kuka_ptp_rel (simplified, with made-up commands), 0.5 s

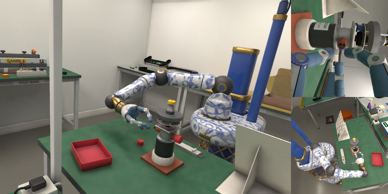R joints 69 89 64 68 4 92 -87, 504 -109 880, -1 100 -10, 46 9 88, 21, tips 0 -19 146, 16 9 147, -16 9 146. Torso joints 478. Base. Camera 1114 425 1225, -71 -65 -27, -70 71 12

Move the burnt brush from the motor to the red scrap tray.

PTP_REL {A1 -0.36, A2 2.14, A3 -0.03, A4 -0.74, A5 2.19, A6 1.15, A7 1.26}
GRIP(21.1)
